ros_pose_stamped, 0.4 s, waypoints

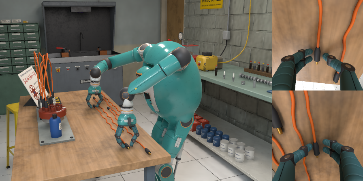R 445 -194 19, 6 -14 -99, 100 -1 6, 26, tips 0 -22 146, 12 21 147, -12 21 146. L 431 477 20, 6 12 -99, -100 1 -6, 26, tips 0 22 146, 12 -21 147, -12 -21 147. Base. Camera 813 1664 595, -33 -91 -25, -94 35 -1
right_pose: {position: {x: 0.4449, y: -0.1938, z: 0.0189}, orientation: {x: 0.711, y: 0.700, z: -0.027, w: 0.069}}
right_gripper: {position: 0.0264}
right_thumb: {thumb_x: 0.0000, thumb_y: -0.0224, thumb_z: 0.1457}
right_index: {index_x: 0.0115, index_y: 0.0212, index_z: 0.1469}
right_middle: {middle_x: -0.0115, middle_y: 0.0210, middle_z: 0.1465}
left_pose: {position: {x: 0.4312, y: 0.4774, z: 0.0199}, orientation: {x: -0.704, y: 0.707, z: 0.020, w: 0.063}}
left_gripper: {position: 0.0261}
left_thumb: {thumb_x: 0.0000, thumb_y: 0.0221, thumb_z: 0.1457}
left_index: {index_x: 0.0115, index_y: -0.0212, index_z: 0.1467}
left_middle: {middle_x: -0.0115, middle_y: -0.0211, middle_z: 0.1469}
base: {forward: 0.0000, left: 0.0000, turn_left: 0.000}

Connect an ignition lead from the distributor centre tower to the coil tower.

right_pose: {position: {x: 0.4417, y: -0.1986, z: 0.0136}, orientation: {x: 0.711, y: 0.700, z: -0.027, w: 0.069}}
right_gripper: {position: 0.0266}
right_thumb: {thumb_x: 0.0000, thumb_y: -0.0225, thumb_z: 0.1457}
right_index: {index_x: 0.0115, index_y: 0.0213, index_z: 0.1468}
right_middle: {middle_x: -0.0115, middle_y: 0.0212, middle_z: 0.1464}
left_pose: {position: {x: 0.4312, y: 0.4774, z: 0.0139}, orientation: {x: -0.704, y: 0.707, z: 0.020, w: 0.063}}
left_thumb: {thumb_x: 0.0000, thumb_y: 0.0226, thumb_z: 0.1457}
left_index: {index_x: 0.0115, index_y: -0.0214, index_z: 0.1466}
left_middle: {middle_x: -0.0115, middle_y: -0.0212, middle_z: 0.1469}
base: {forward: 0.0001, left: 0.0001, turn_left: 0.000}
